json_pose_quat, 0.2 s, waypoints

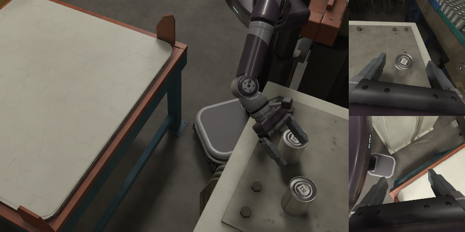R 278 -13 1328, 6 40 -92, 90 38 23, 94. L 290 779 1310, -39 75 -53, 89 46 0, 94. Camera 762 1215 2244, -17 -57 -81, -95 30 -1
{"right": {"position": [0.278, -0.013, 1.328], "rotation": [0.082, -0.524, -0.826, -0.189], "gripper": 0.094}, "left": {"position": [0.290, 0.779, 1.310], "rotation": [0.413, -0.453, -0.749, -0.253], "gripper": 0.094}}

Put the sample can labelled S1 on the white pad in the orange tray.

{"right": {"position": [0.278, -0.013, 1.306], "rotation": [0.082, -0.524, -0.826, -0.190]}, "left": {"position": [0.291, 0.779, 1.287]}}
